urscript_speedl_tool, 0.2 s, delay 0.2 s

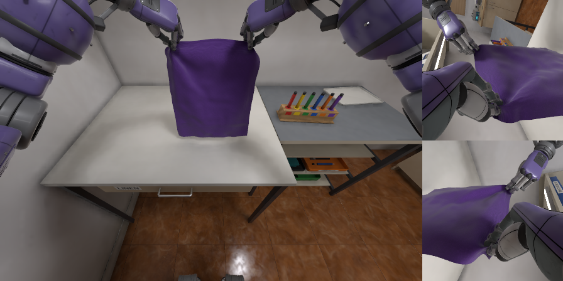R 124 126 499, 1 74 68, -100 0 1, 0, tips 13 43 124, 22 52 126, 1 52 125, -13 47 122. L -118 126 501, 0 73 68, -100 0 1, 0, tips 16 -41 124, 25 -50 126, 6 -49 125, -10 -43 56. Base. Head 0 49. Camera 1328, 0 75 66, 100 0 0

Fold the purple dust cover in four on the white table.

speedl(in_tool([0.126, 0.002, -0.001, 0.00, 0.12, -0.01]), a=5) # right
rq_move(255) # right
set_thumb([0.000, 0.000, 0.000]) # right
set_index([0.000, 0.000, 0.000]) # right
set_middle([0.000, 0.000, 0.000]) # right
set_ring([0.000, 0.000, 0.000]) # right
speedl(in_tool([0.125, 0.003, -0.002, 0.00, 0.16, 0.00]), a=5) # left
rq_move(255) # left
set_thumb([0.000, 0.000, 0.000]) # left
set_index([0.000, 0.000, 0.000]) # left
set_middle([0.000, 0.000, 0.000]) # left
set_ring([0.000, 0.000, 0.000]) # left
set_base([0.000, 0.000, 0.00])
set_head([0.00, 0.00])
